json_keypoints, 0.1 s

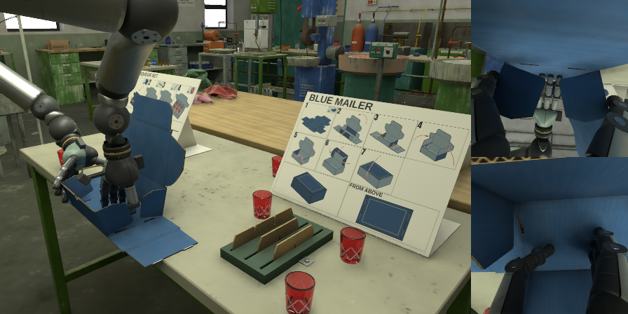R 463 -69 798, 5 -1 -100, 1 100 -1, 58, tips 0 -1 141, 23 77 146, 0 75 146, -23 76 146. L 462 85 824, -1 -88 -48, 100 -1 -1, 126, tips 0 98 129, 23 -84 141, 0 -98 131, -23 -102 129. Base. Camera 99 -822 1220, 65 68 -33, 72 -69 -1
{"right": {"points": [457.5, -67.9, 917.7, 462.8, -108.3, 798.2, 463.8, -29.8, 797.5], "thumb": [0.0, -0.9, 141.0], "index": [23.0, 76.9, 145.7], "middle": [0.0, 75.2, 146.2], "ring": [-23.0, 75.6, 146.3]}, "left": {"points": [463.7, 190.7, 881.6, 535.0, 84.4, 823.8, 388.9, 86.1, 825.1], "thumb": [0.0, 98.5, 128.9], "index": [23.0, -83.9, 141.2], "middle": [0.0, -98.5, 131.1], "ring": [-23.0, -102.3, 128.5]}, "base": [0.0, 0.0, 0.000]}

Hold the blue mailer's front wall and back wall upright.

{"right": {"points": [455.0, -63.3, 907.4, 461.1, -109.5, 790.4, 462.3, -33.6, 785.3], "thumb": [0.0, -1.0, 141.1], "index": [23.0, 67.1, 149.3], "middle": [0.0, 73.8, 147.2], "ring": [-23.0, 75.0, 146.5]}, "left": {"points": [464.9, 191.0, 881.1, 536.2, 84.5, 823.5, 390.1, 86.5, 824.5], "thumb": [0.0, 87.5, 135.9], "index": [23.0, -80.9, 142.2], "middle": [0.0, -94.5, 134.1], "ring": [-23.0, -99.3, 131.5]}, "base": [-0.1, 0.1, 0.000]}
